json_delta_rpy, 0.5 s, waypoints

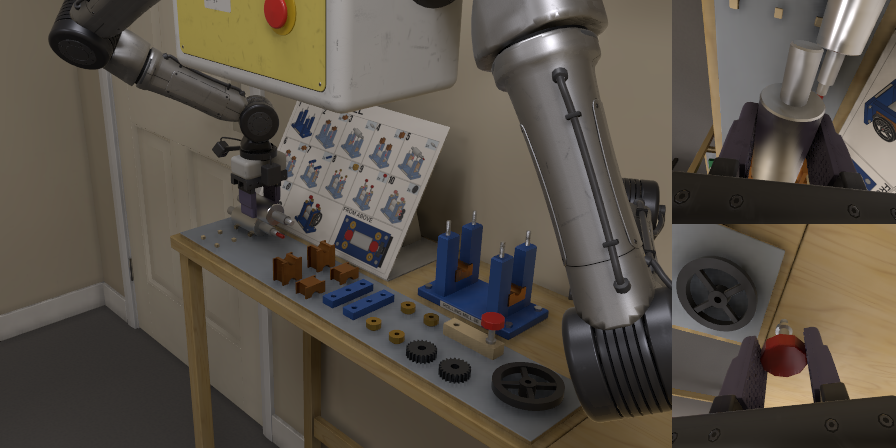R 273 -262 138, 0 0 -100, 50 -87 0, 34. L 246 445 102, 0 1 -100, 100 0 0, 42. Base. Camera -568 -680 668, 61 68 -40, 75 -67 1

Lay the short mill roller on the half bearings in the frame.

{"right": {"position": {"x": 0.6, "y": 0.7, "z": 0.1}, "rotation": {"roll": 0.1, "pitch": 0.0, "yaw": 0.0}, "grip": 0.00}, "left": {"position": {"x": 68.9, "y": -178.0, "z": 58.0}, "rotation": {"roll": -0.2, "pitch": -0.1, "yaw": -0.3}, "grip": 0.34}, "base": {"forward": 0.0, "left": 0.1, "turn_left": 0.0}}
